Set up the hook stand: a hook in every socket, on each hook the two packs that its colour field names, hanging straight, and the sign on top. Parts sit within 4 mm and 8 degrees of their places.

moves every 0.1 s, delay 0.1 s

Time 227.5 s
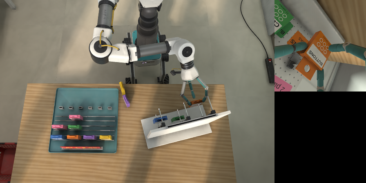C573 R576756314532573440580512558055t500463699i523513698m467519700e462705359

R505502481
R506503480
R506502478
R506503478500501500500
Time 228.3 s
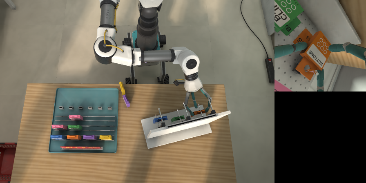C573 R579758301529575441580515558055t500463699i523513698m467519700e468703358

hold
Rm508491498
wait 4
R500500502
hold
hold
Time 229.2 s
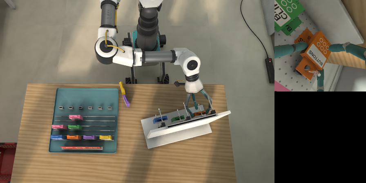C573 R579759300529575440581515557055t500463699i523513698m467520700e468704358

hold
Rt500505500m506494499
Rt500502500m502498500
Rt500499500m499500500
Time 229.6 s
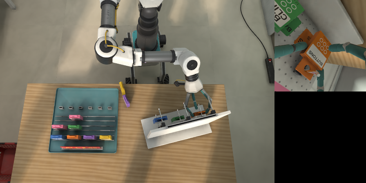C573 R579759300529575440581515557055t500463699i523513698m467520700e468704358

Ri501501500m499500500
Rt500498500i502501500m498500500
Rt500498500i503502500m498501500
Rt500494500i507504501m495502500
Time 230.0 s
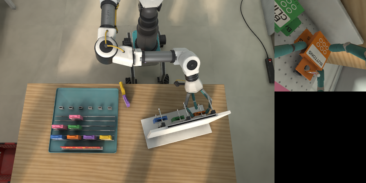C573 R579759300529575440581515557058t500461700i524514698m465521700e468704358

Ri512507501
Rt500498500m498501500
Ri507504500m501499499
hold
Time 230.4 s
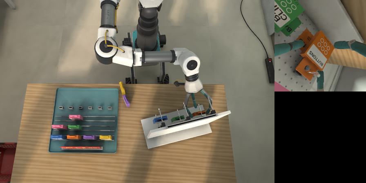C573 R579759300529575440581515557073t500456700i535520699m461523700e468704358

Rm501499500
hold
hold
R499499509
R495498520
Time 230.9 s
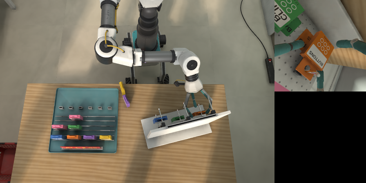C573 R579759300529575440581515557074t500457700i537522699m463522700e468704358

R487497536
R476494545501500501500e475496502
R458488536504501503500
R440481519507502505500
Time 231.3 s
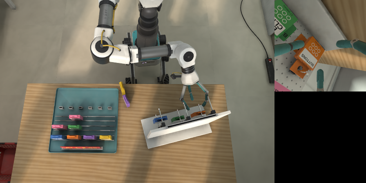C573 R573758312529575441581515557074t500457700i537522699m463522700e463704359

R428478503509503507500
R423478494509504507500
R422480489507505507500e442478518
R423482485506505506500
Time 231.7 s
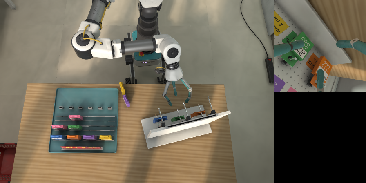C573 R549752314521582447582515556074t500457700i537522699m463522700e445697362

R423484482504505506500
R424487480503505506500
R423491478501505505500
R424495477500506505500e454498528
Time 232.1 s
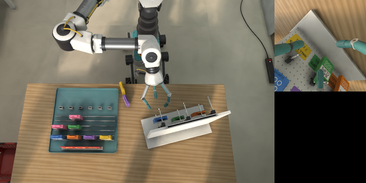C573 R522747308513585450584518552074t500457700i537522699m463522700e427692369

R424500476498506504500e456500530
R424504475497506505500
R425508473495505504500
R426512471494505504500
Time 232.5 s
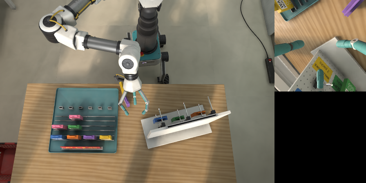C573 R495747299506585448586522546074t500457700i537522699m463522700e412692379

R429519470492504503500
R432524468491503502500e471516530
R441529468490502502500e477517526
R451531469491502501500e485517518
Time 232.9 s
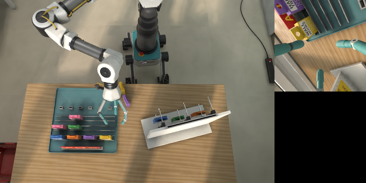C573 R470754288501580440587529540074t500457700i537522699m463522700e401697389

R470533474493501501500e495517507
R485530479
R497520487
hold
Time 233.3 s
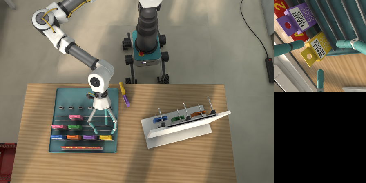C573 R460765278500576435587532537074t500457700i537522699m463522700e398702393

hold
hold
R501504497501500500500
R502510492
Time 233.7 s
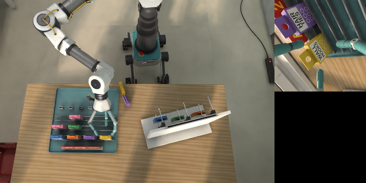C573 R460766277500576435587532537074t500457700i537522699m463522700e399703393

R502513489501500501500
R501512489
R500507493
hold
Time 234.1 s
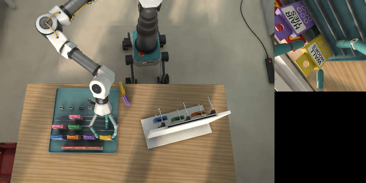C573 R460771274499576436587532537074t500457700i537522699m463522700e401704390

hold
hold
Rt500503500i498499501m503499500
Rt500509500i493496501m507496500
Rt500502500i498499500m502499500
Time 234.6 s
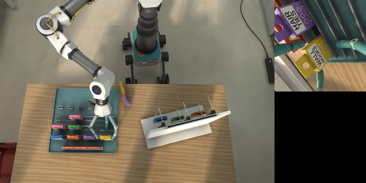C573 R460772273499576435587533537071t500459700i536521700m464521700e402705390

Rt500506499i492495499m508495499
R501497501t500506498i492495498m509494498
R501489501t500507499
R503479502501500500500t500507499i495497499m508493498
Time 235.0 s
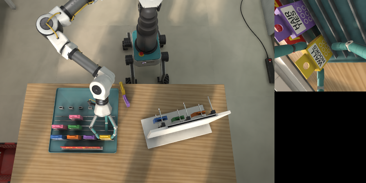C573 R460771273499576435587533537057t500463699i527515698m469520699e402705390

R514469508505499500500i498499500
R528466515510497500500m507491499
R546472525515495500500m506491499
R557480532516493501500e523480477
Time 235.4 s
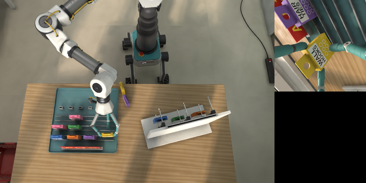C573 R465763276501580441586530541054t500464699i524514698m470520699e403701388

R565487537514493501500e525483477
R566490539510492501500e523487480
R566491542505493500500e521493483
R565492543500493500500e518498486
